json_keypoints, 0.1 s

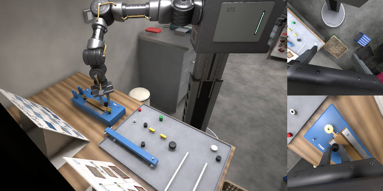R 231 -662 88, 0 0 -100, 46 -89 0, 26. L 296 112 466, 0 0 -100, 0 100 0, 110. Camera 922 -393 714, -77 -5 -64, -5 100 -2
{"right": {"points": [230.6, -662.5, 208.2, 220.1, -641.6, 88.2, 241.7, -682.7, 88.1]}, "left": {"points": [295.7, 112.3, 586.1, 295.7, 177.3, 466.0, 295.8, 47.3, 466.1]}}

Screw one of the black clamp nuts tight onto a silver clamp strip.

{"right": {"points": [231.4, -661.9, 207.9, 211.6, -649.4, 88.0, 251.2, -673.5, 87.9]}, "left": {"points": [295.8, 112.4, 585.9, 295.6, 177.3, 465.9, 295.9, 47.3, 466.0]}}
